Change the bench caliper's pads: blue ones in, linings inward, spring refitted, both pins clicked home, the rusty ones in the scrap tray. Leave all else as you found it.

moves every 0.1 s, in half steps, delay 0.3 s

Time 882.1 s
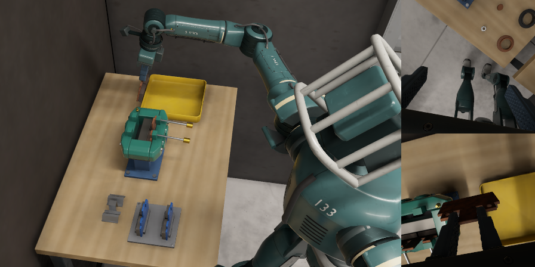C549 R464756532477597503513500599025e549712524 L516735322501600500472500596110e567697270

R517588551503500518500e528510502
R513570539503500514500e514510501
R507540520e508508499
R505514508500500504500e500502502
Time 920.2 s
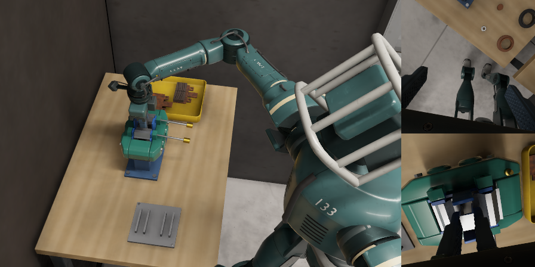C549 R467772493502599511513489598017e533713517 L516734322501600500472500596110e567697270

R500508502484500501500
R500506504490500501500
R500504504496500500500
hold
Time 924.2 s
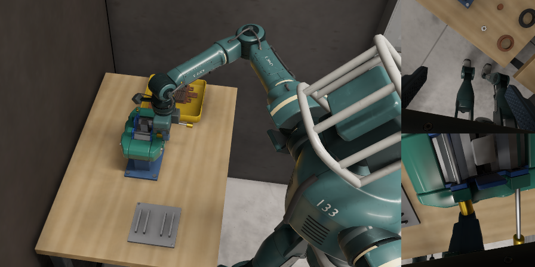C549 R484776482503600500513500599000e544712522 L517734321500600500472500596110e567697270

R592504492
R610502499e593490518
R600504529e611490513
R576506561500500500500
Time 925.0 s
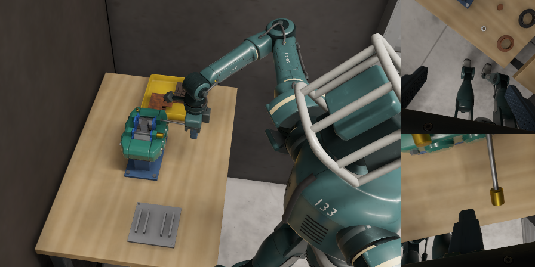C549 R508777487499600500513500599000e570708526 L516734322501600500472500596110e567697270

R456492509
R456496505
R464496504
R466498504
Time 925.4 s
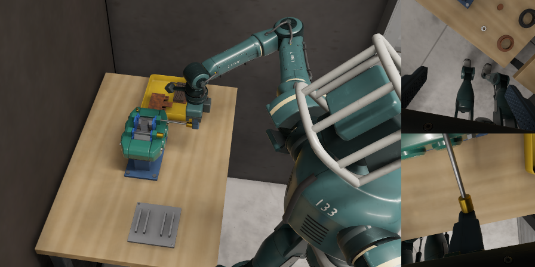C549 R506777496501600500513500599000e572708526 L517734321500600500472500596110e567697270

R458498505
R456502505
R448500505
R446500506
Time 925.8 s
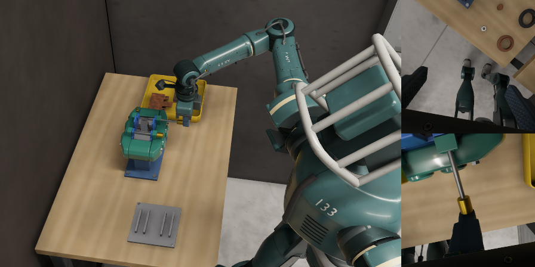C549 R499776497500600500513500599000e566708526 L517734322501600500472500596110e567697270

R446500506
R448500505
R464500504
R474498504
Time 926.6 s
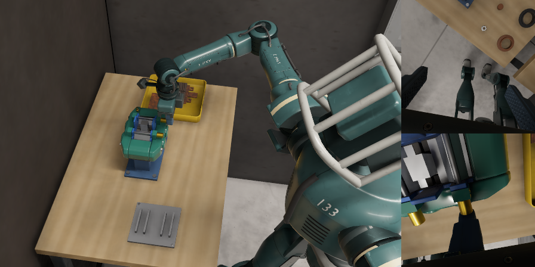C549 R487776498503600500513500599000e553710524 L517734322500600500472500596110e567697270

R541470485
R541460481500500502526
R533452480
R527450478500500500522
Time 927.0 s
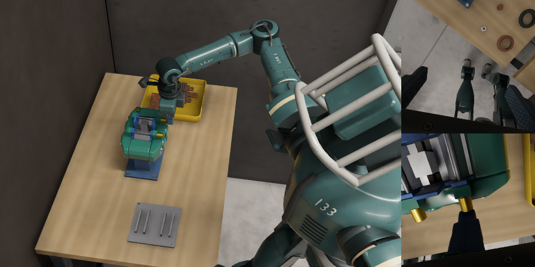C549 R488774498501600500513500599003e556710525 L516735322501600500472500596110e567697270

R528440472
R532432468500500500520
R534424464
R532424464500500498518
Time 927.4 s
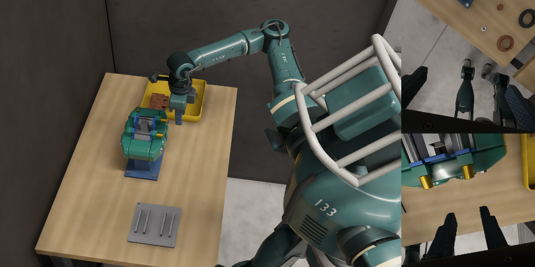C549 R495765493500600500513500599038e563709526 L516734322501600500472500596110e567697270

R530428466e484510501
R524438470
R515462481
hold
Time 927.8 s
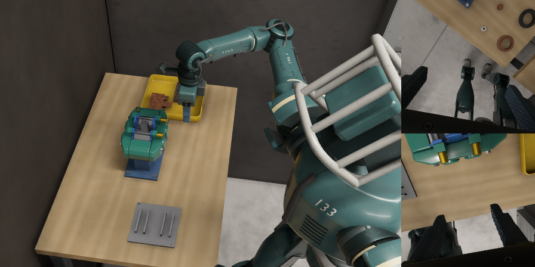C549 R502750486499600501513499599067e564709526 L516734322501600500472500596110e567697270

hold
hold
R500500500
hold
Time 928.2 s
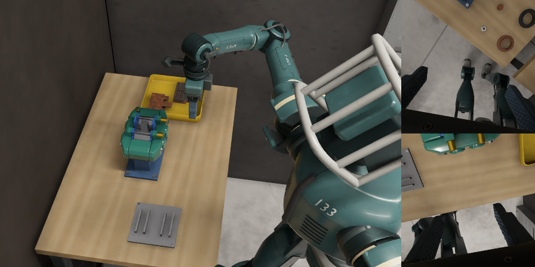C549 R506741482500600501513499599070e561711526 L516735322501600500472500596110e567697270

hold
hold
hold
hold
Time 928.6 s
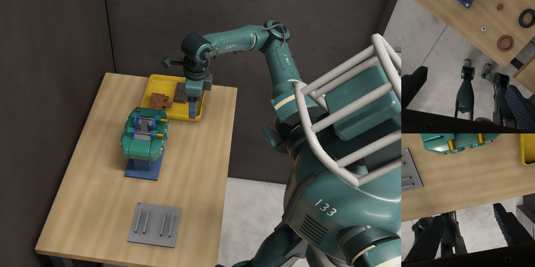C549 R506741482500600500513499599070e561711526 L516735322501600500472500596110e567697270

hold
hold
hold
hold
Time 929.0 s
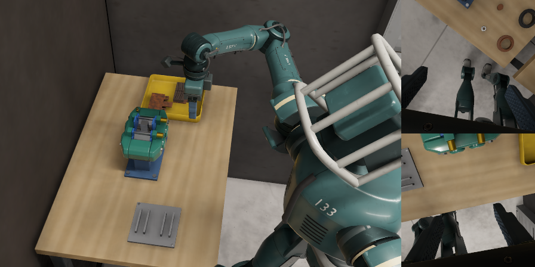C549 R506741482500600500513499599070e561711526 L516735322501600500472500596110e567697270

done
